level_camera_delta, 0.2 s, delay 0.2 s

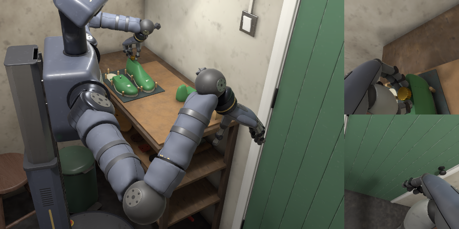R 208 604 768, 0 100 0, 96 0 27, 96, tips 15 -12 123, 21 106 124, 4 106 125, -13 107 122, -28 104 102. L -161 807 1683, 0 100 0, 77 0 -64, 23, tips 15 -27 124, 24 -65 125, 6 -65 125, -10 -40 66, -21 -39 59. Base. Camera 925, 3 57 82, 100 -5 0

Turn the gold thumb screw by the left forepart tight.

R500500500 L500501500500517500483t500494499i500503500m500503500r500500499l499500500
